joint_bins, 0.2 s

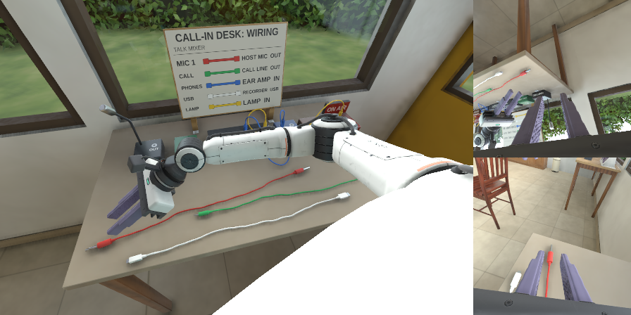R joints 62 32 -81 98 85 -36 153, 476 83 85, 15 80 -58, 99 -16 4, 32. L joints -47 63 53 121 108 -56 -40, 419 358 194, 61 -55 -57, 67 74 0, 32. Torso joints 341. Base. Head -33 46. Camera 138 -43 531, 58 -38 -72, -54 -84 0

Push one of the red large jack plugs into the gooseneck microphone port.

120 114 128 108 136 131 118 63 128 128 128 128 128 128 128 64 128 128 128 128 128 128
